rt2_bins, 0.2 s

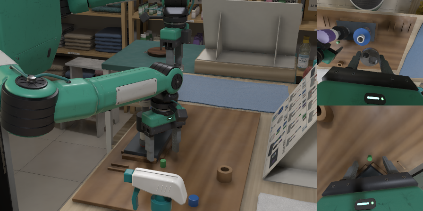R 582 -128 60, 0 0 -100, -60 -80 0, 74. L 556 76 232, 1 0 -100, 12 99 0, 55. Base. Camera 860 -1105 619, -26 88 -39, 96 29 1

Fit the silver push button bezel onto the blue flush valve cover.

0 128 128 128 128 128 128 84 114 118 136 128 129 180 151 128 128 128
